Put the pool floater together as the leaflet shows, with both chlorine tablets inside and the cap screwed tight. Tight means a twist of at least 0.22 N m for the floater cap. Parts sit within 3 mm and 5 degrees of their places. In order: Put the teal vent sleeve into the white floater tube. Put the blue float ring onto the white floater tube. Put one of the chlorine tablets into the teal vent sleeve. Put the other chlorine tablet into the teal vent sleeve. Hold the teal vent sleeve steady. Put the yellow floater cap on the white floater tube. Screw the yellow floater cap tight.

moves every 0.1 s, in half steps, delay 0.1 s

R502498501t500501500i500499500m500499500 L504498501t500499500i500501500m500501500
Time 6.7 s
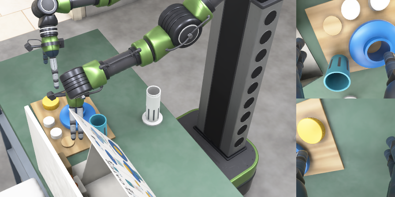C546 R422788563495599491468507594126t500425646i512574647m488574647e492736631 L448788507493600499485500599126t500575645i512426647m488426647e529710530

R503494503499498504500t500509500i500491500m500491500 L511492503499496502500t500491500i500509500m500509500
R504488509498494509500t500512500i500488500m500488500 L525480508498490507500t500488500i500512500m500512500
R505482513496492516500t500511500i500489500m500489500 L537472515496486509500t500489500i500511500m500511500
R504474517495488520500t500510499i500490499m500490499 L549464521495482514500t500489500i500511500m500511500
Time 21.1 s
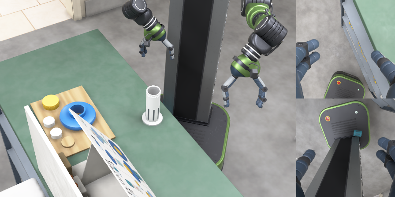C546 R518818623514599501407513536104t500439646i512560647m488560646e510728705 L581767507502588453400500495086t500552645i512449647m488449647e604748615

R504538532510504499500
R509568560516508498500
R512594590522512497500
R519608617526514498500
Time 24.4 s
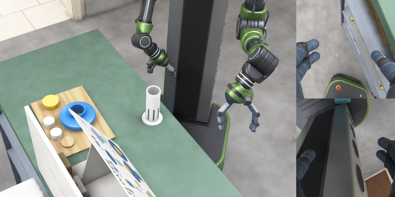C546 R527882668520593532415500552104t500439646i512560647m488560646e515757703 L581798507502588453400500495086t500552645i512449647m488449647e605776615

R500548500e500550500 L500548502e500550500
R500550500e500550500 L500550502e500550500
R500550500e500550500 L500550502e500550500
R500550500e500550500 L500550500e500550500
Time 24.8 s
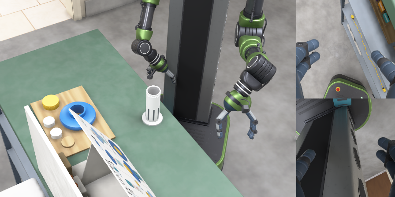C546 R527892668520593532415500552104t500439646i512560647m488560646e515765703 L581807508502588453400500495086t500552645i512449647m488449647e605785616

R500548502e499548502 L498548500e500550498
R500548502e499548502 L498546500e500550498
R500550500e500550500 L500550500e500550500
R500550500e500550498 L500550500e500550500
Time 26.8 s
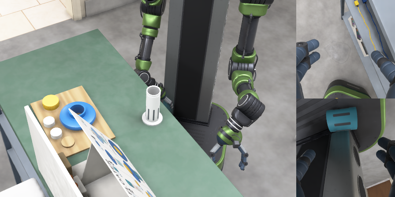C546 R527936668520593532415500552104t500439646i512560647m488560646e515810703 L581851508502588453400500495086t500552645i512449647m488449647e605829616

R500544500e501546504 L500544500e500550498
R500536500e502544508 L500536500e499550496
R500528502e502534508 L500528500e499540496
R500520502e501524504 L500520500e500526498
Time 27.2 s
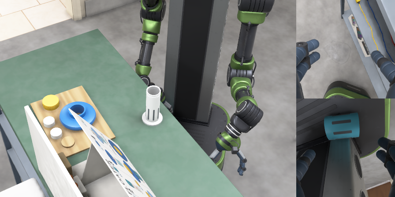C546 R527943668520593532415500552104t500439646i512560647m488560646e515819703 L581859507502588453400500495086t500552645i512449647m488449647e604838615

R500512500 Le500512500
hold
hold
hold
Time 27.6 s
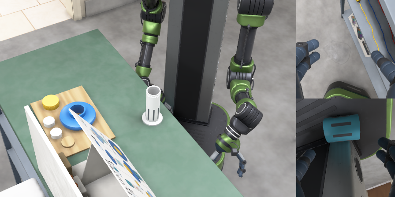C546 R527945668520593532415500552104t500439646i512560647m488560646e515821704 L581861507502588453400500495086t500552645i512449647m488449647e604842615

R501524496t500505500i500495500m500494500
R502544493500502500500
R502552493t500505500i500495500
R503548497t500505500i500495500m500496500
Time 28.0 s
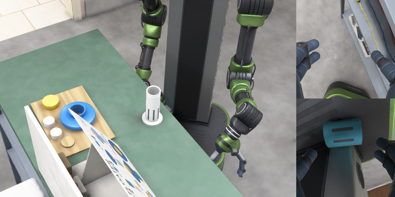C546 R528950667520593532415500553096t500443646i512556646m488555646e516823701 L581861507502588453400500495086t500552645i512449647m488449647e604842615

R502542500500502500500m500496500
R502538500m500498500 L500500502
R500532500t500505500i500496500m500496500
R500526500t500501500i500499500m500500501
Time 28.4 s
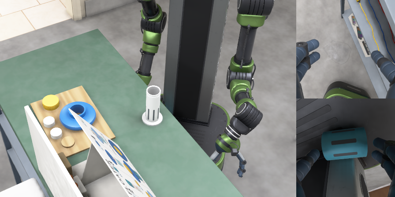C546 R528958667520593532416500554088t500447646i512553646m488552646e515828694 L581861508502588453400500495086t500552645i512449647m488449647e604842615

R500516498
R500508500t500498500i500501500m500501500
hold
hold
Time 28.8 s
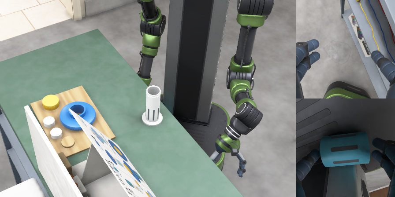C546 R528960667520593532416500554087t500447646i512551646m488551647e514830691 L581861508502588453400500495086t500552645i512449647m488449647e604842615

hold
Rt500505500i500495500m500495500
hold
Rt500505500i500495500m500495500
Rt500505500i500495500m500495500
Rt500505500i500495500m500495500
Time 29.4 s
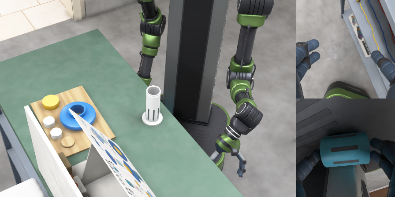C546 R528960667520593531416500554078t500452646i512547646m488547647e514830691 L581861508502588453400500495086t500552645i512449647m488449647e604842615

Rt500505500i500495500m500495500
Rt500505500i500495500m500495500
Rt500505500i500495500m500495500
Rt500505500i500495500m500495500
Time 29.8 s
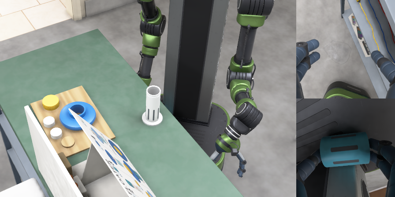C546 R528960667520593531416500554066t500458646i512541646m488541647e514830691 L581861508502588453400500495086t500552645i512449647m488449647e604842615

Rt500505500i500495500m500495500
Rt500505500i500495500m500495500
Rt500501500i500495500m500495500
Rt500501500i500499500m500499500
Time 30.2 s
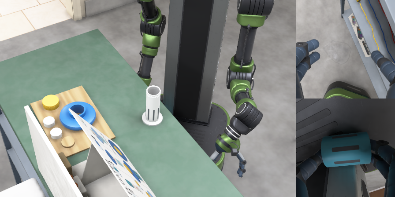C546 R528960667520593532416500554057t500462646i512537647m488537647e514830691 L581861508502588453400500495086t500552645i512449647m488449647e604842615

Rt500507499i500496500m500496500
Rt500514498i500492499m500492499
Rt500517496i500489498m500489498
Rt500513497i500490498m500489498
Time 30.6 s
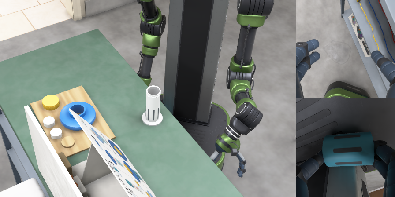C546 R528960667520593531416500554048t500468645i512533646m488534646e514830691 L581861508502588453400500495086t500552645i512449647m488449647e604842615

Rt500513497i500487498m500485497
Rm500486498
hold
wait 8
R497492495
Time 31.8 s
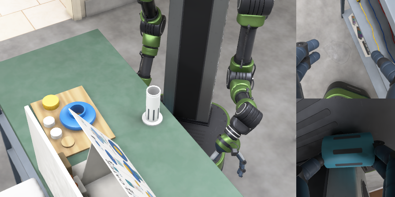C546 R528960667520593531416500554043t500470644i512530646m488530646e514830691 L581861508502588453400500495086t500552645i512449647m488449647e604842615

R494482491
R493470489
R493458489
R494438491
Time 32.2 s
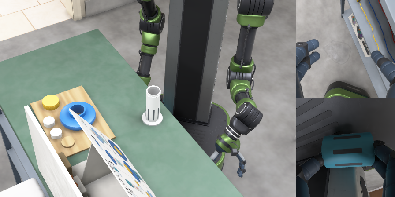C546 R527957665520593531416500554043t500470644i512530646m488530646e514829693 L581861508502588453400500495086t500552645i512449647m488449647e604842615

R496424493
R497432497
R499452496
R500474498
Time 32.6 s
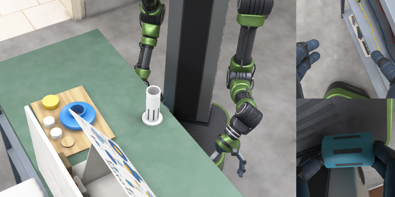C546 R526945664520593531416500554043t500470644i512530646m488530646e514823702 L581861508502588453400500495086t500552645i512449647m488449647e604842615

hold
hold
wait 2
R500496500 L500496500
R500490500e496492499 L500490500e500490500
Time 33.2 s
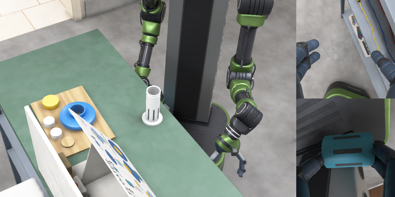C546 R526943664520593531416500554043t500470644i512530646m488530646e515821704 L581861508502588453400500495086t500552645i512449647m488449647e604842615

R500482500e496482499 L500480500e500480500
R500474500e495474497 L500472500e500470500
R500466500e498466499 L500466502e500464500
R500458500e500458498 L500458502e500458500
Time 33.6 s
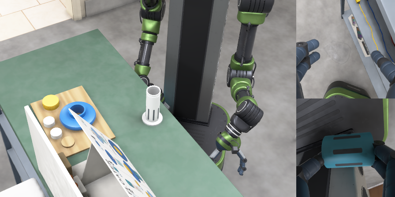C546 R526939664520593532416500554043t500470644i512530646m488530646e514819704 L581857507502588453400500495086t500552645i512449647m488449647e604839615

R500450500e500452500 L500450502e500452500
R500442500e501446504 L500442500e500450498
R500438500e501444506 L500438500e499450496
R500440500e501446504 L500440500e499450496
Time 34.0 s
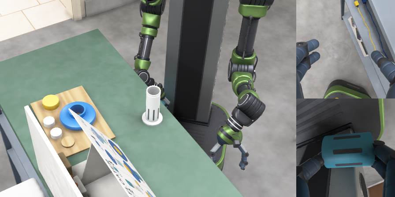C546 R526930664520593531416500554043t500470644i512530646m488530646e515810704 L581848508502588453400500495086t500552645i512449647m488449647e604831615

R500444502e500448502 L498444500e500450498
R500448502e500450500 L498448500e500450500
R500450502e500450500 L500448500e500450500
R500452500e499452496 L500452500e500450502
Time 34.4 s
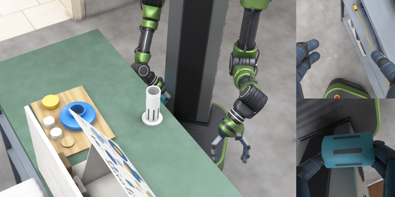C546 R526920664520593532416500554043t500470644i512530646m488530646e515801705 L581838508502588453400500495086t500552645i512449647m488449647e604822614

R500452500e500452498 L500450500e500450502
R500450500e500450498 L500450502e500450500
R500450500e500450498 L500450502e500450500
R500448500e500450500 L500448502e500450500
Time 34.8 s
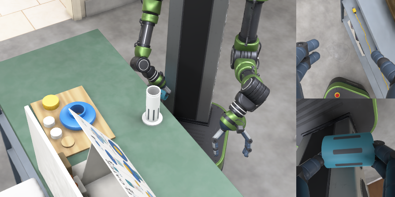C546 R526911664520593531416500554043t500470644i512530646m488530646e515792705 L581829508502588453400500495086t500552645i512449647m488449647e604813614

R500450500e500450500 L500448500e500450500
R500450500e500450498 L500450500e500450500
R500448500e498450500 L500448500e500448500
R500448500e498450500 L500448500e500448500
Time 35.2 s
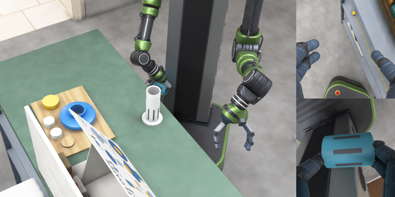C546 R526902664520593531416500554043t500470644i512530646m488530646e515783705 L581820507502588453400500495086t500552645i512449647m488449647e604804614

R500450502e500450498 L500450500e500450500
R500448502e500450500 L500448500e500450500
R500448500e500450500 L500448502e500450500
R500450500e500450500 L500448502e500450500
